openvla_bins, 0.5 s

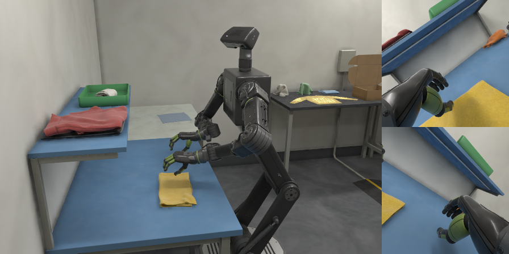R -77 124 1758, -55 80 23, -83 -53 -16, 36, tips 15 21 124, 21 72 125, 4 73 125, -13 73 122, -27 75 109. L -88 197 1530, -56 75 35, 82 56 12, 36, tips 14 -21 124, 21 -73 125, 4 -73 125, -13 -73 122, -28 -75 109. Base. Camera 1574, -1 -95 -31

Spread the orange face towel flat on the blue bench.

129 127 128 128 128 128 98 128 128 128 128 128 128 128 128 128 128 128 128 128 128 128 129 127 128 128 128 128 97 128 128 128 128 128 128 128 128 128 128 128 128 128 128 128 153 93 120
